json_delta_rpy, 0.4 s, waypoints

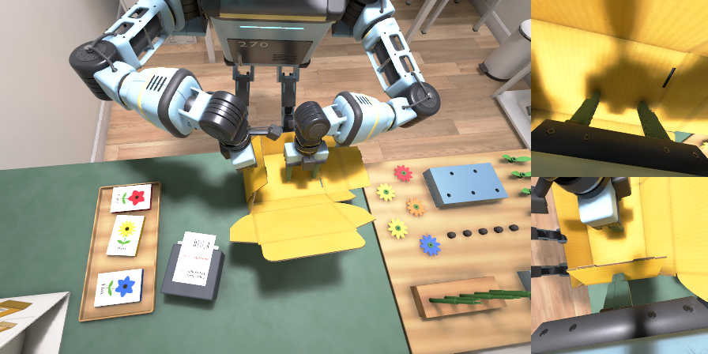R 518 -50 116, -5 24 -97, 97 23 1, 0. L 508 97 16, 23 3 -97, -11 99 0, 66. Base. Camera 826 -35 707, -41 3 -91, 0 100 4

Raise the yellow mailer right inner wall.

{"right": {"position": {"x": 3.4, "y": -12.4, "z": 60.8}, "rotation": {"roll": -6.2, "pitch": -0.5, "yaw": 0.3}}, "left": {"position": {"x": 0.1, "y": 0.3, "z": -21.9}, "rotation": {"roll": 0.0, "pitch": 1.0, "yaw": 0.1}}}
